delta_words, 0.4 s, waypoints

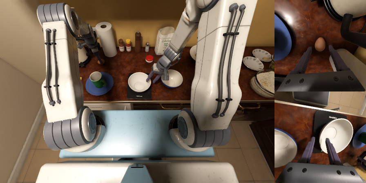R 89 580 388, -31 95 0, -95 -31 -1, 37. L -289 615 615, 0 99 12, -35 -11 93, 59. Camera 671, 0 88 47, 100 0 0

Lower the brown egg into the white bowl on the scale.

R right 49 up 65 near 5 tipaway 0 open 43 L down 35 away 4 cw 1 close 6
